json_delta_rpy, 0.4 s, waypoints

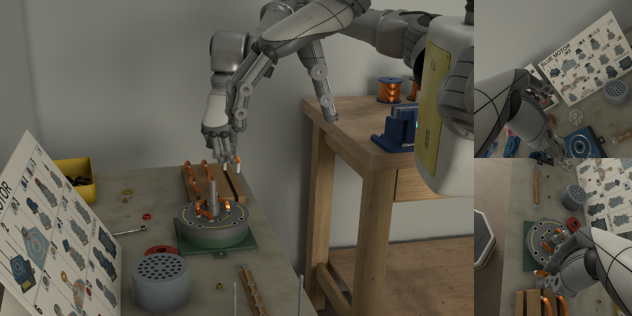R 516 -105 147, -7 -34 -94, 23 91 -35, 3, tips 17 40 134, 26 60 135, 7 59 136, -11 46 61. L 368 350 375, 0 0 -100, -92 -39 0, 104, tips 9 10 133, 25 -112 135, 6 -113 135, -11 -113 131. Base. Camera 321 1020 566, 15 -92 -35, -99 -16 0

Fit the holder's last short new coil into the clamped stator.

{"right": {"position": {"x": -9.8, "y": 51.6, "z": 18.9}, "rotation": {"roll": -0.7, "pitch": 0.2, "yaw": 26.2}, "grip": 0.00, "thumb": {"thumb_x": 0.0, "thumb_y": 13.2, "thumb_z": -4.1}, "index": {"index_x": -2.1, "index_y": -6.0, "index_z": -1.7}, "middle": {"middle_x": -0.5, "middle_y": -6.0, "middle_z": -2.6}, "ring": {"ring_x": 0.0, "ring_y": 0.1, "ring_z": 0.0}}, "left": {"position": {"x": 0.1, "y": 0.5, "z": -0.2}}, "base": {"forward": 0.0, "left": -0.1, "turn_left": 0.0}}
